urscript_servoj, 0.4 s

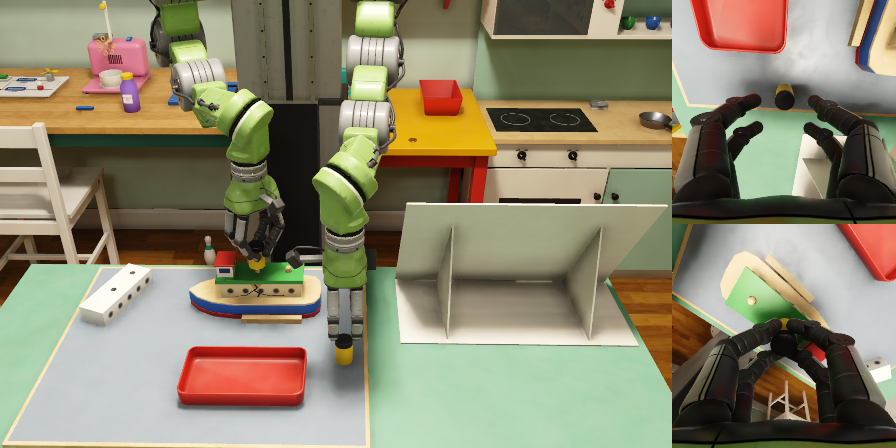R joints -25 -24 88 42 132 132 -154, 446 -24 914, 0 0 -100, 67 -75 0, 4, tips 19 -9 146, 18 11 146, -18 7 146, -18 -6 146. L joints -7 21 31 53 132 132 140, 597 138 877, 0 0 -100, -100 -3 0, 51, tips 19 33 147, 18 -33 147, -18 -34 146, -18 33 147. Torso joints 735. Base. Camera 1451 144 1585, -85 -2 -52, -2 100 0
servoj([-0.4437, -0.4263, 1.5294, 0.7248, 2.3031, 2.2972, -2.6958]) # right
rq_move(248) # right
set_thumb([0.019, -0.009, 0.146]) # right
set_index([0.018, 0.011, 0.146]) # right
set_middle([-0.018, 0.007, 0.146]) # right
set_ring([-0.018, -0.006, 0.146]) # right
servoj([-0.1162, 0.3605, 0.5470, 0.9169, 2.3009, 2.3002, 2.4498]) # left
rq_move(153) # left
set_thumb([0.019, 0.033, 0.147]) # left
set_index([0.018, -0.033, 0.147]) # left
set_middle([-0.018, -0.034, 0.146]) # left
set_ring([-0.018, 0.033, 0.147]) # left
set_torso([0.735])
set_base([0.000, 0.000, 0.0000])

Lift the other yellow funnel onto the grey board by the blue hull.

servoj([-0.4446, -0.4227, 1.5376, 0.7164, 2.2957, 2.3083, -2.7039]) # right
rq_move(255) # right
set_thumb([0.018, -0.005, 0.144]) # right
set_index([0.019, 0.003, 0.142]) # right
set_middle([-0.017, 0.001, 0.143]) # right
set_ring([-0.017, 0.000, 0.144]) # right
set_ring([-0.018, 0.034, 0.146]) # left
set_base([0.000, 0.000, 0.0001])
